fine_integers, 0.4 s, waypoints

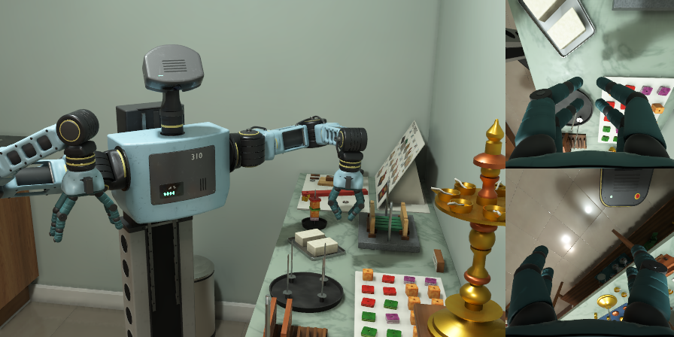R 320 -327 295, 0 0 -100, 0 100 0, 112, tips 19 -66 131, 19 66 131, -19 66 131, -19 -66 131. L 313 413 173, -4 -3 -100, 67 74 -5, 17, tips 19 17 131, 19 -17 131, -19 -17 131, -19 17 131. Base. Camera 1492 -631 776, -81 50 -29, 53 85 0
31953,-32690,29480,-4,-31398,13,11170,1858,-6587,13115,1857,6571,13121,-1857,6571,13121,-1857,-6572,13121,31254,41316,17303,-11150,-29081,619,1736,1859,1662,13057,1857,-1693,13073,-1857,-1672,13127,-1857,1660,13089,0,0,0

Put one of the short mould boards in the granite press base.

31960,-32693,29472,-4,-31392,-17,11170,1858,-6583,13117,1857,6567,13123,-1857,6567,13123,-1857,-6567,13123,40559,25777,18050,-11059,-29099,1243,1720,1859,1668,13054,1857,-1618,13063,-1857,-1682,13122,-1857,1624,13082,-11,7,1
